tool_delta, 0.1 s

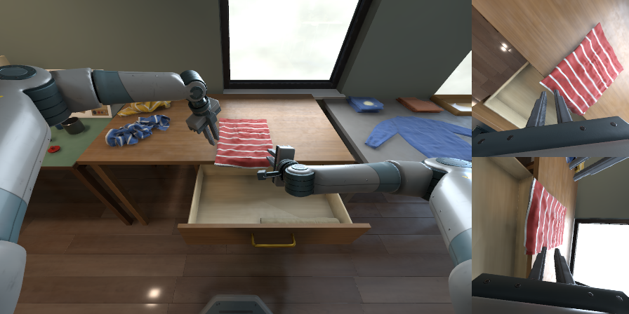R 139 499 507, -10 48 87, 6 -87 49, 20. L -91 473 568, 15 97 21, 56 -26 79, 20. Base. Head 0 45. Camera 1432, 0 71 70, 100 0 0

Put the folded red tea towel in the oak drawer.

R486485497508491495500 L500500500500500500500 B500500500 E500499
